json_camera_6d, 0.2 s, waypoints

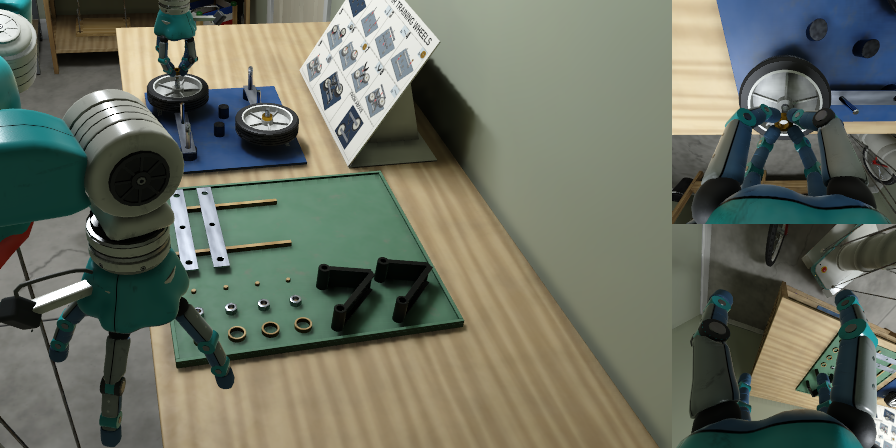R -167 119 647, -9 79 61, 12 -60 79, 126, tips 0 -73 123, 72 0 123, 0 72 123, -72 0 123. L -326 -320 1553, -9 79 60, 87 36 -35, 15, tips 0 14 123, 14 0 122, 0 -15 122, -15 0 123. Base. Camera 1677, 9 -79 -61
{"right": {"position": [-0.167, 0.119, 0.647], "rotation": [-0.988, -0.147, 0.043, 0.124, -0.597, 0.793], "gripper": 0.126, "thumb": [0.000, -0.073, 0.123], "index": [0.072, 0.000, 0.123], "middle": [0.000, 0.072, 0.123], "ring": [-0.072, 0.000, 0.123]}, "left": {"position": [-0.326, -0.320, 1.553], "rotation": [0.493, -0.493, 0.717, 0.866, 0.360, -0.347], "gripper": 0.015, "thumb": [0.000, 0.014, 0.123], "index": [0.014, 0.000, 0.122], "middle": [0.000, -0.015, 0.122], "ring": [-0.015, 0.000, 0.123]}, "base": [0.000, 0.000, 0.000]}

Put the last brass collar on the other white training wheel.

{"right": {"position": [-0.166, 0.120, 0.647], "rotation": [-0.988, -0.147, 0.043, 0.124, -0.597, 0.793], "gripper": 0.126, "thumb": [0.000, -0.073, 0.123], "index": [0.072, 0.000, 0.123], "middle": [0.000, 0.072, 0.123], "ring": [-0.072, 0.000, 0.123]}, "left": {"position": [-0.326, -0.320, 1.552], "rotation": [0.492, -0.494, 0.717, 0.866, 0.360, -0.347], "gripper": 0.000, "thumb": [0.000, 0.004, 0.118], "index": [0.003, -0.001, 0.117], "middle": [-0.002, -0.001, 0.115], "ring": [-0.001, -0.001, 0.115]}, "base": [0.000, 0.000, 0.000]}
